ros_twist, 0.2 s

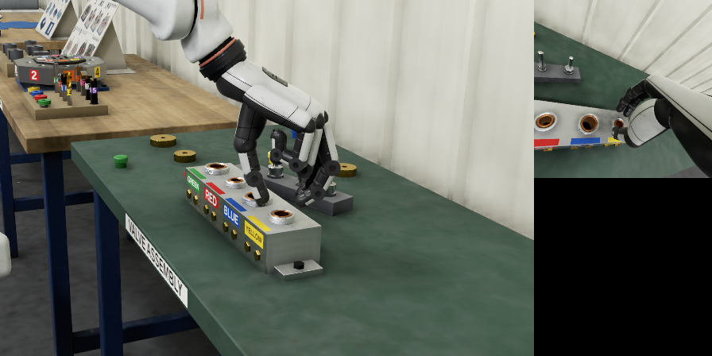R 351 -580 947, 2 -1 -100, 69 -73 3, 35, tips 21 37 177, 34 94 178, 8 93 178, -14 60 82, -31 58 75. Base. Camera -371 -1202 1275, 71 64 -31, 68 -73 3

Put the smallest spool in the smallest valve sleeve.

twist: {linear: {x: 0.132, y: 0.086, z: 0.043}, angular: {x: 0.00, y: 0.00, z: -0.02}}
gripper: {position: 0.039}
thumb: {thumb_x: 0.000, thumb_y: 0.000, thumb_z: 0.000}
index: {index_x: 0.000, index_y: 0.000, index_z: 0.000}
middle: {middle_x: 0.000, middle_y: 0.000, middle_z: 0.000}
ring: {ring_x: 0.000, ring_y: -0.011, ring_z: 0.034}
little: {little_x: 0.001, little_y: -0.006, little_z: 0.022}
cmd_vel: {linear: {x: 0.000, y: 0.000}, angular: {z: 0.00}}
